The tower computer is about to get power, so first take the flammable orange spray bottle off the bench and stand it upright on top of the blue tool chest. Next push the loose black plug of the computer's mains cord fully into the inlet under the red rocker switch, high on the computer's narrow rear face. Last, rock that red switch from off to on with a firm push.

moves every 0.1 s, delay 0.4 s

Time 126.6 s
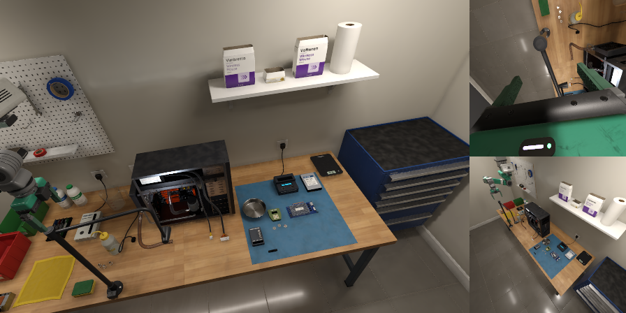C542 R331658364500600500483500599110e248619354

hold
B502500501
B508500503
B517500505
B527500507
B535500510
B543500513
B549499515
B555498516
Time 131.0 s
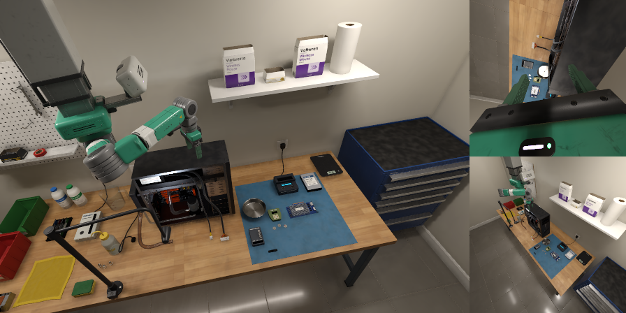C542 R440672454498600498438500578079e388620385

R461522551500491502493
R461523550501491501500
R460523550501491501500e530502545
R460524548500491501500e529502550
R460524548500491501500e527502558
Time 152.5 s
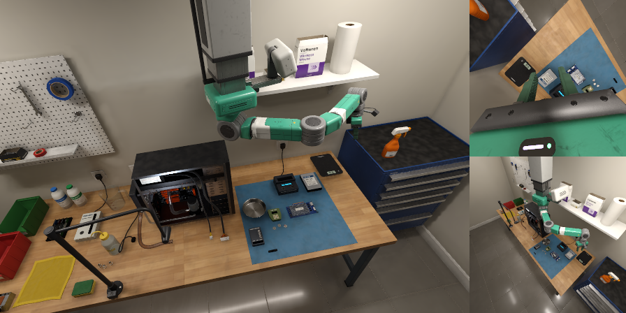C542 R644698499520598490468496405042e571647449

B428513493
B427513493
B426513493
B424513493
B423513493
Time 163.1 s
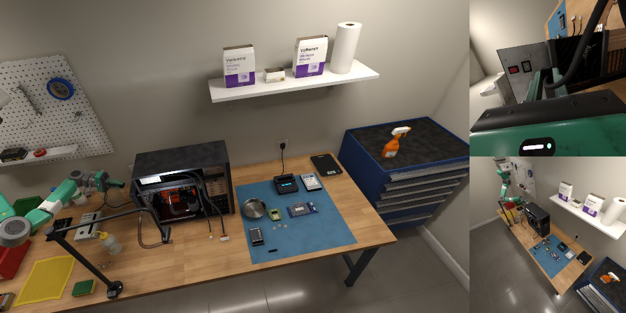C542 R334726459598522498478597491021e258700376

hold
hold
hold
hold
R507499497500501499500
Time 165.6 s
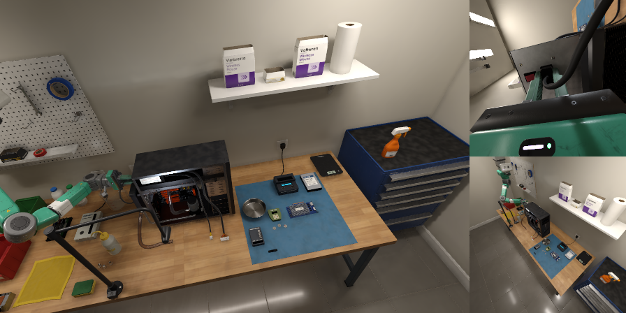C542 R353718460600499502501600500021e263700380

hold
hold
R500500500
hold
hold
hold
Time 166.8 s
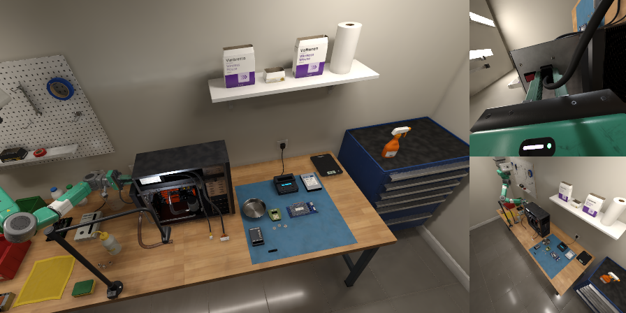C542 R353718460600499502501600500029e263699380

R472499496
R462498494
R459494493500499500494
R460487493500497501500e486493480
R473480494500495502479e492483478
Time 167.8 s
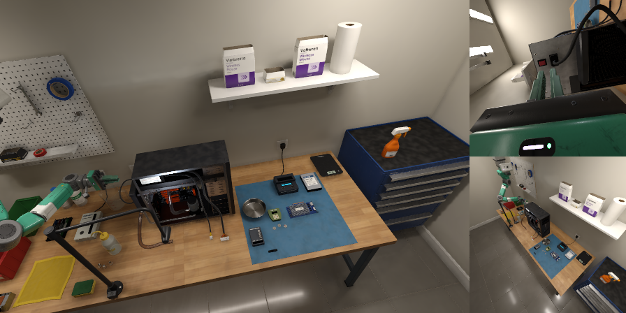C542 R332712457600502507498600500010e254698370

R519500503
hold
R502500501
R500500500
hold
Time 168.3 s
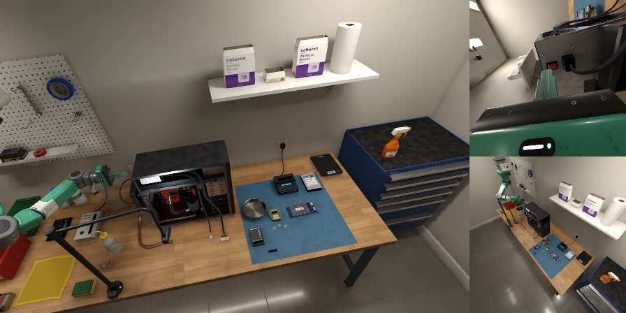C542 R346706459598506517494600500000e259688368

hold
R505500500e504496502
R510500501
R512500502
R510501503
R509500502
R509500502
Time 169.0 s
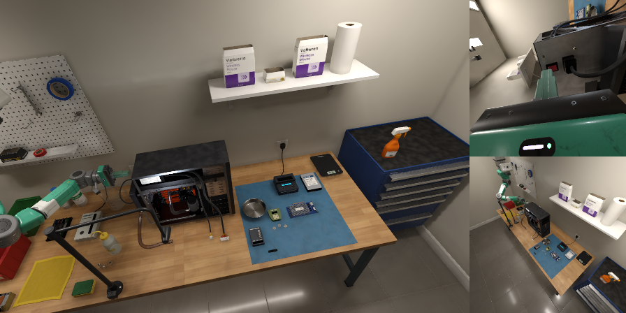C542 R349706459598506517494600500000e261687369

R508501502
hold
hold
R496502499
R485501497500501501516
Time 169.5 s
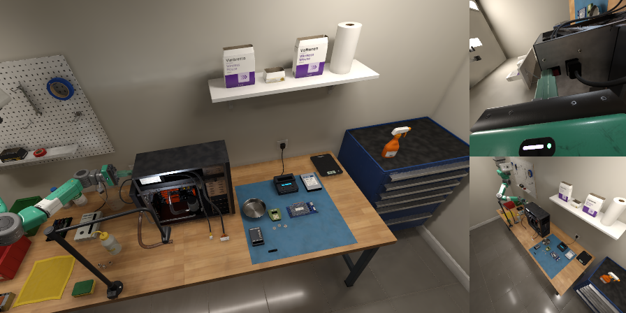C542 R353706460598505517495600500000e263687371

R471496494e489500489
R463490493500500500531e486496484
R460486491e485494483
R461485492500500500533
R466486493
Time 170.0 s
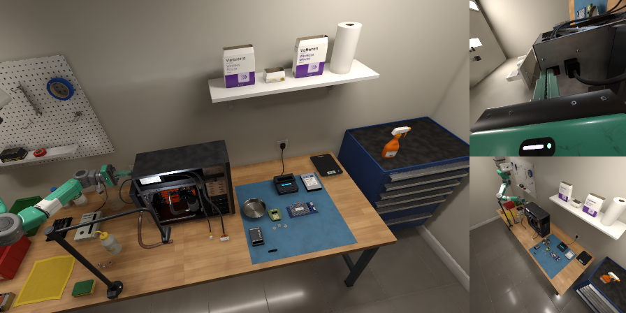C542 R351706459598506517494600500012e262687370

R473488495
R485493497
R494497499
hold
hold
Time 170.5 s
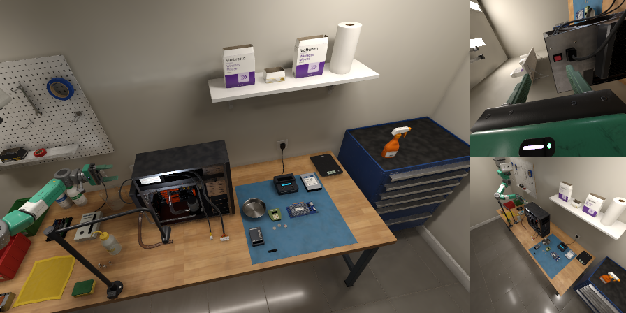C542 R332700456598506517494600500070e254685363

hold
hold
hold
hold
hold
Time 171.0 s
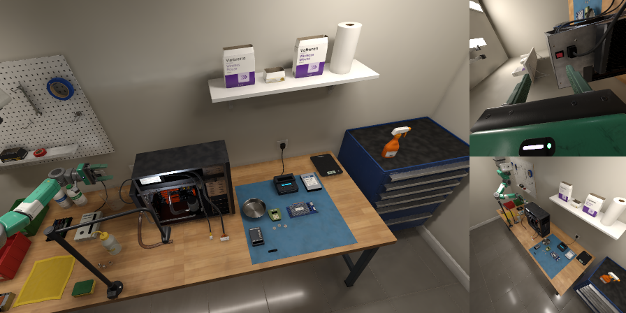C542 R328698456598506517494600500070e253685361

hold
hold
hold
hold
hold
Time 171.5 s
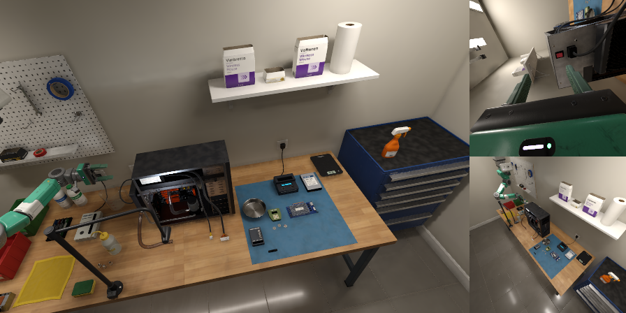C542 R328698456598506517494600500070e253685361

done
